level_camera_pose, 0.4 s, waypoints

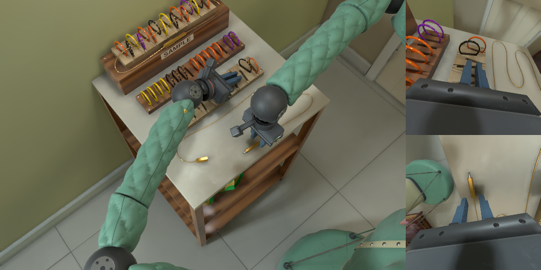R 140 982 435, 0 100 0, -64 0 77, 26. L 80 979 649, 70 43 57, 63 0 -78, 10. Camera 1017, -2 91 42, 100 2 0
R535746359500600500436500577026 L520745412570543557563500422010

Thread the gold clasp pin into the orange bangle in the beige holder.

R535751359499600500441500581026
